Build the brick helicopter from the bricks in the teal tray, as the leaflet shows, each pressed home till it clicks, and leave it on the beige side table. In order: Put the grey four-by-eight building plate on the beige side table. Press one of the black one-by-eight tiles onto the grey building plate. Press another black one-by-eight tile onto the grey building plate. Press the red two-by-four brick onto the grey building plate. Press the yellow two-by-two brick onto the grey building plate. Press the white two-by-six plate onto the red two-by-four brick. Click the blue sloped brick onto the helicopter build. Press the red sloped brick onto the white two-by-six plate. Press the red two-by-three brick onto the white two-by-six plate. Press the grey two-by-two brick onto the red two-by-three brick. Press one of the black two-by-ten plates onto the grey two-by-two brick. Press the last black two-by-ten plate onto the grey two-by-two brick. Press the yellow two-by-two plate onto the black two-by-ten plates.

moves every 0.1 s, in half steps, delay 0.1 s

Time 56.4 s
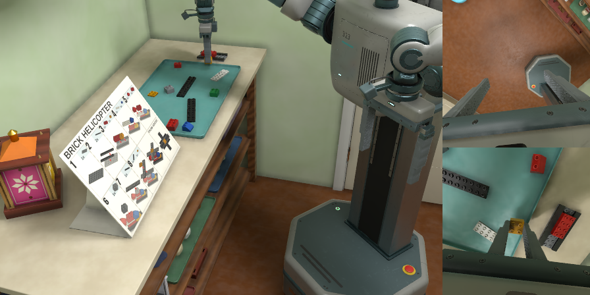C536 R475725718499600499507501600031e483598659 L581664453500600500450500586128e663578437

R550484608488530500500
R550494608490530501500
R542504592492526502500
R534518567495520502500
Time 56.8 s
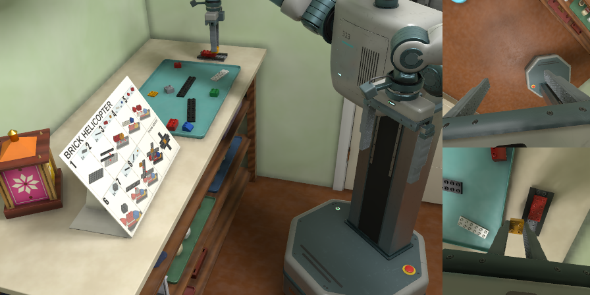C536 R482722736498600492524508597031e487602672 L581664453500600500450500586128e663578437

R521522541497512501500
R512516520
hold
hold
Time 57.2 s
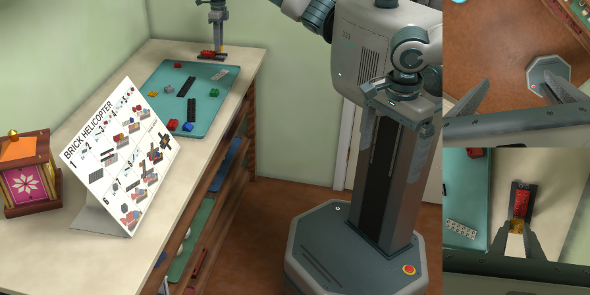C536 R485725743497599490530510595031e491608681 L581664453500600500450500586128e663578437

hold
hold
R502508501
R502516501
R502524501
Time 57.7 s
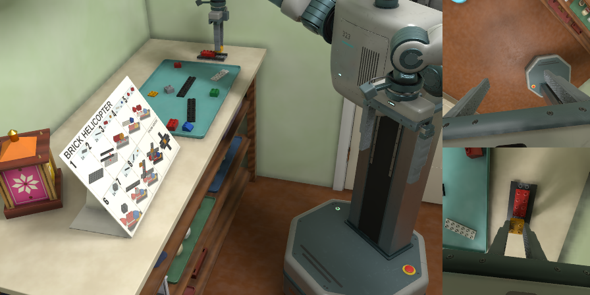C536 R486726743497599490530510595031e491609681 L581664453500600500450500586128e662578437

R502524501
R500520500
R500514500
R502508501
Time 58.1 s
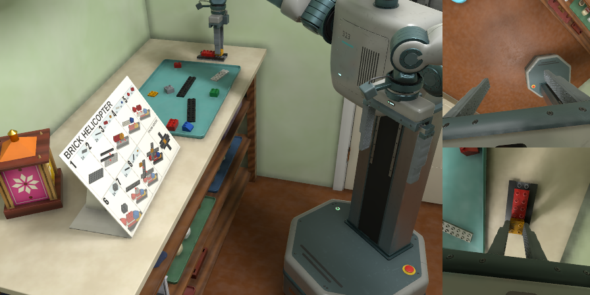C536 R485730743497599490530510595031e491611683 L581664453500600500450500586128e662578437

R503504504
R503502504505500498500
R503500502511500497500
R503500499516500495500
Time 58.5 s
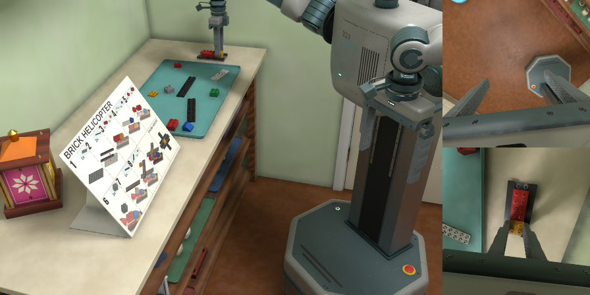C536 R485732744497599490530510595031e491612684 L581664453500600500450500586128e662578437

R502502497516500495500
R502504497
R501508498
R503518499
